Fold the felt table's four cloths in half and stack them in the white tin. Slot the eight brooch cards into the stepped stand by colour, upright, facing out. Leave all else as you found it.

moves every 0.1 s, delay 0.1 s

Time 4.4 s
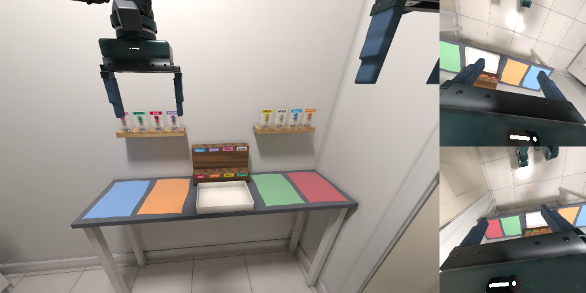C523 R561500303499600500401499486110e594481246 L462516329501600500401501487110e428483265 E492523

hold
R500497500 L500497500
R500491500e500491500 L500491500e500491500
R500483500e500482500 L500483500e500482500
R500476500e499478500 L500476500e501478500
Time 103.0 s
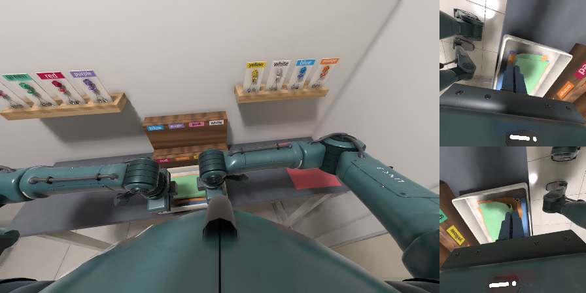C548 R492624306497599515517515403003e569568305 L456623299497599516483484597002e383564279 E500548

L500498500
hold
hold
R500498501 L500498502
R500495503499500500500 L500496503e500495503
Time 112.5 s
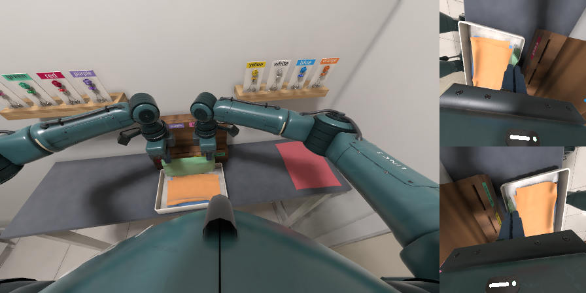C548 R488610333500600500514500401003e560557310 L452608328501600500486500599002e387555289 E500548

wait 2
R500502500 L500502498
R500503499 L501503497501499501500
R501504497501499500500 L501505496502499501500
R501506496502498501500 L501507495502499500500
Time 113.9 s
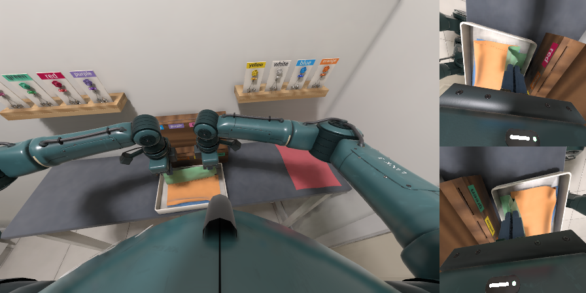C548 R489617327498600508517508402003e564561308 L453616320499600508483492598002e385558285 E500548

R501508492503500500500 L501509491502499500500
R501508491 L501509491502499500500
R501508491502499501500 L501508491502500500500
R502509491502499501500 L501509491502500500500
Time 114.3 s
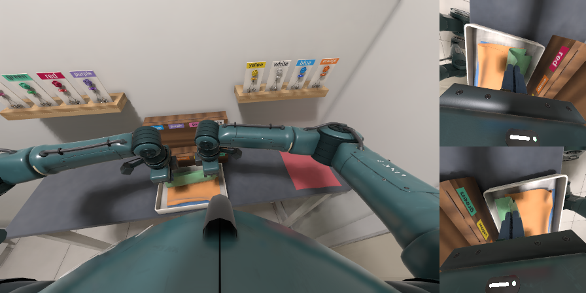C548 R489620323498599511517511402003e565564307 L453620316498599511483488598002e385560284 E500548

R502509491502500500500 L502509490502500500500
R501508491503500500500 L502508491503500501500
R501508491 L501508491
R501508491502500500500 L501508491502499500500
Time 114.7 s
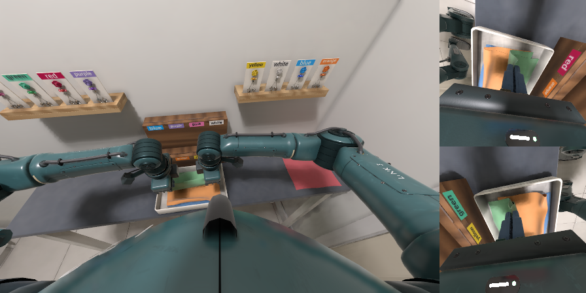C548 R490624319497599515517515403003e567566306 L454624312497599515483485597002e384562282 E500548

R501508492503500500500 L501509491503499500500
R501508492503499501500 L501508491
R501507492502499501500 L501507492502500501500
R501506493 L501507492
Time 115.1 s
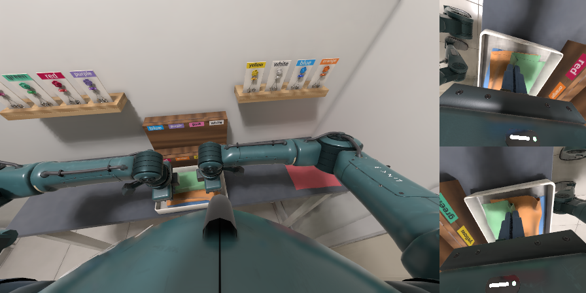C548 R490628315497598518518519403003e568568305 L454627308497598518482481597002e384564281 E500548

R501505495501500500500 L501505494501500500500
R501503496 L501503497501500500500
R500501498501500500500
hold
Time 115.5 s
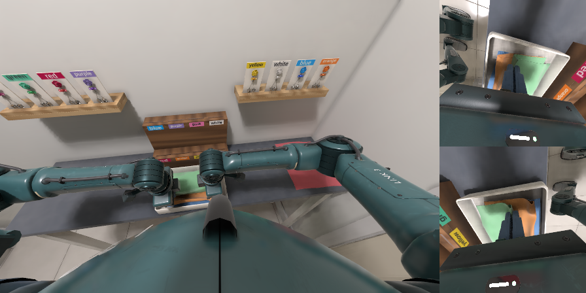C548 R491630312496598520518520404003e568570304 L455629306496598520482480596002e384566280 E500548

R500500500
hold
L500500500501500500512
hold
hold
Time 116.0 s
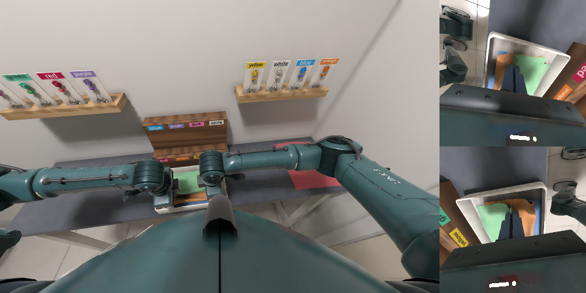C548 R491630312496598520518520404003e568570304 L455630306496598521482479596006e384566280 E500548

hold
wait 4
L500501500499500500500
L500501500498500500500
L500501501496500499500
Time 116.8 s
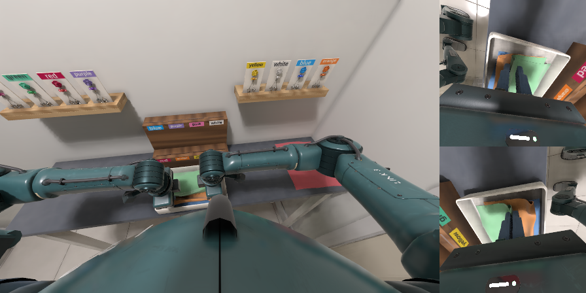C548 R491630312496598520518520404003e568570304 L455630306496598520482479596014e384566280 E500548

L499501502495500499500
L499502502495500499500
L500503502495501499500
L500503502494501499500
